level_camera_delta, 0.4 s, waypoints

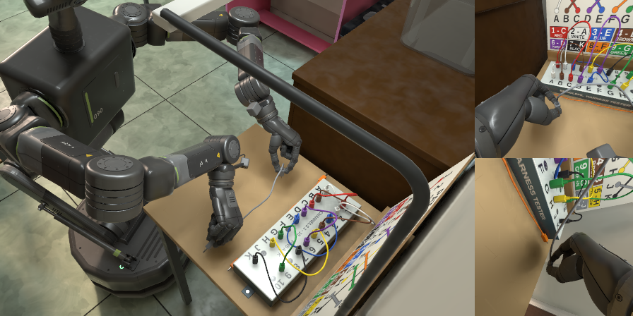R -58 850 416, -50 76 -42, 65 1 -76, 0, tips 15 37 124, 16 59 126, 7 44 67, -10 40 59, -21 39 54. L 119 812 604, -10 85 -52, -98 0 19, 0, tips 16 -37 124, 16 -60 125, 7 -45 63, -10 -43 56, -22 -42 51. Base. Camera 900, 0 79 62, 100 0 0

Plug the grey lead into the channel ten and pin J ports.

R518472492510517469500t501510497i502489497m500501496r499502497l500502498 L499482476500500500500t501492498i501508497m500500500r500500500l500500500 B500500500
